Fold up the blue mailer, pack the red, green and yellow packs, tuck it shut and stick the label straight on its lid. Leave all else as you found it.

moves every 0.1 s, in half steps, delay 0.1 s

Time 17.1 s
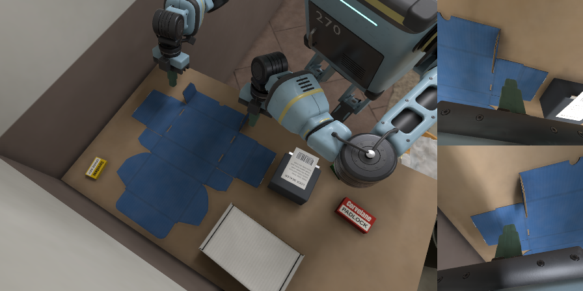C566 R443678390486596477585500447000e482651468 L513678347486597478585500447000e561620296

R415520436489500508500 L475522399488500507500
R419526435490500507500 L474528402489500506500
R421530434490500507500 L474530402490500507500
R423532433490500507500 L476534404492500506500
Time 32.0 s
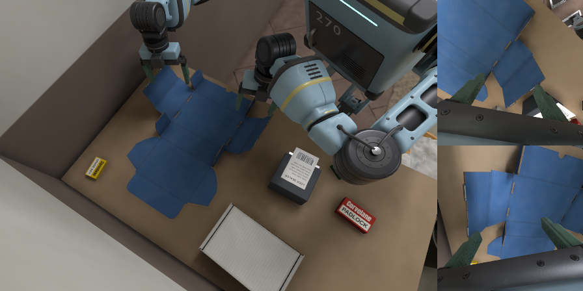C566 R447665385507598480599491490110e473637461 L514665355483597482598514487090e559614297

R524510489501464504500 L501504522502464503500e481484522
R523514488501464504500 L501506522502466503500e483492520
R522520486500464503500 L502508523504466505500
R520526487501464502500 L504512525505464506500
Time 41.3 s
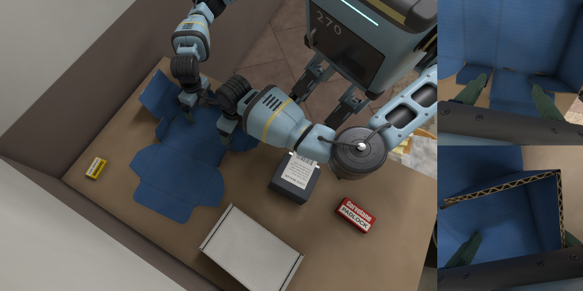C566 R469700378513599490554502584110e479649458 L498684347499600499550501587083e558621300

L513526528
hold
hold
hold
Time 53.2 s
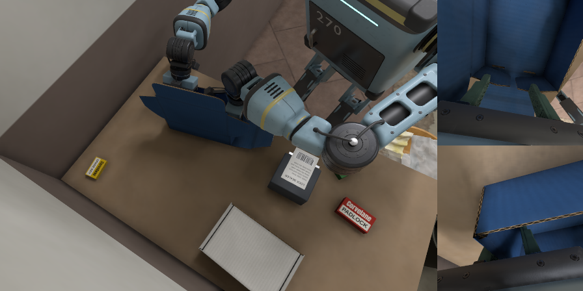C566 R449696377484588455595501468034e485654473 L502684358500600500536501593072e556622303

R503510498502500499490
hold
R508510497502500499505
hold
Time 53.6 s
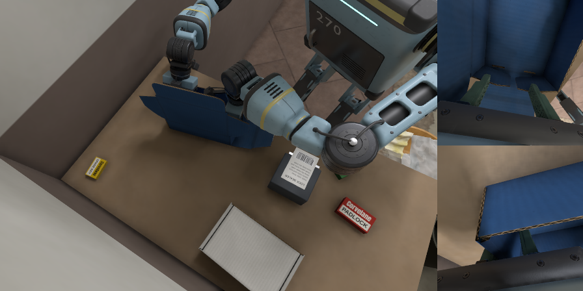C566 R449696377484588455595501468029e485654473 L502684358500600499536501593072e556622303

R502506499
R502506499500500500497
hold
R502506499500500500490
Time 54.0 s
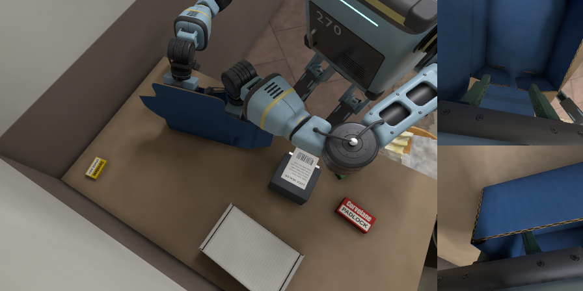C566 R449696377484588455595501468035e486654472 L502684358500600500536501593072e556622303

R498508501500500500490
R496510501500500500490
R494510502500500500490
R492512503501500502490
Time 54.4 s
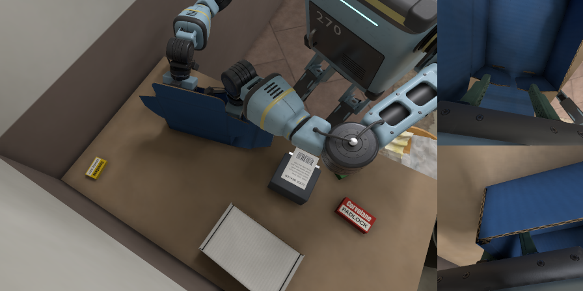C566 R448696377485588455595500468027e485654473 L502684358500600500536500593072e556622303

R494512502501500502490
R494512502502500503490
R494512502502500503490
R496512501502500503490
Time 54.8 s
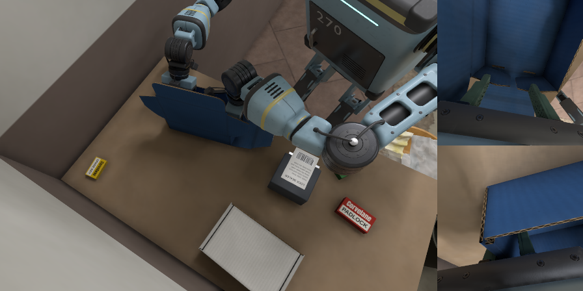C566 R448696378486588454595498468023e485654473 L502684358500600500536500593072e556622303

hold
R497512500502500503490
R497512500502498503490
R500512500502498503491
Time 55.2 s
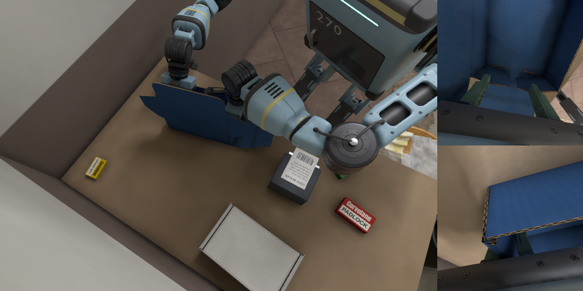C566 R447696378486588455595499468019e485654473 L502684358500600500536500593072e556622303

R500512500502500503491
R502512499501500502492
R506512498503500500494
R506512498503500500494
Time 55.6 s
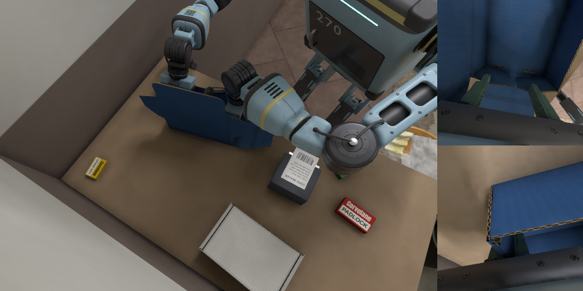C566 R447696378485588455595500468012e485653473 L502684358500600500536500593072e556622303

R508512497500498500497 L502528509502498499497
R509524498 L503504510
R509538498502500499500 L504474512501502502497
R507546500 L509456508498514501500
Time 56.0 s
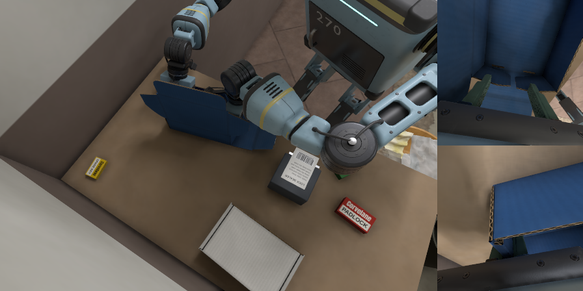C566 R446697378484588454595500468010e485654473 L502683359501600500535500594069e555622304

R507552500 L515450504496526501497
R507552500 L518464501493534500500
L517474502493536500497
R509536498 L518482501492538499500
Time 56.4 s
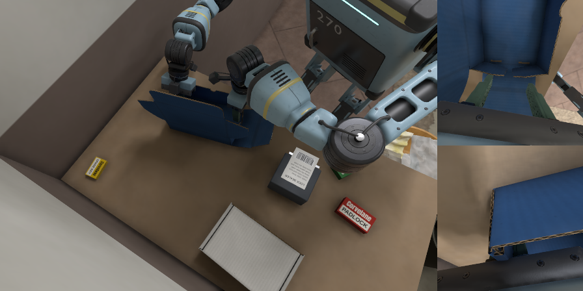C566 R447698378484588456595501468010e486654472 L506674360499600497551503586062e555616303

R508524497 L518484501493538498497
R508520497 L520484500493538498500
L523484498494538499497
L524488495494536499500
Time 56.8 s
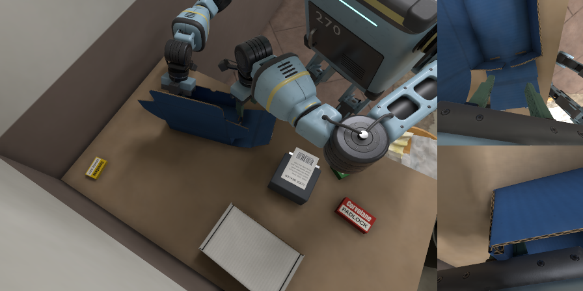C566 R447699379485589457595501468009e485654472 L510670361498600491573507568056e555612301

L525490494495536496497
L526494491495538496500
L526498488495538496497
L528500487496538495500
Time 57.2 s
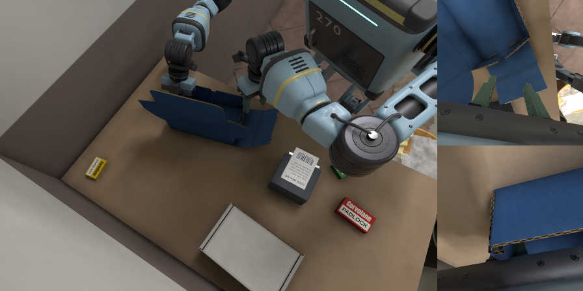C566 R447699378485589457595501468009e485654472 L516667359496599488589509545050e557609299

L528500484496538495497
L528500484496538495500
L528502484496538495497e514486485
L530502483495536494500
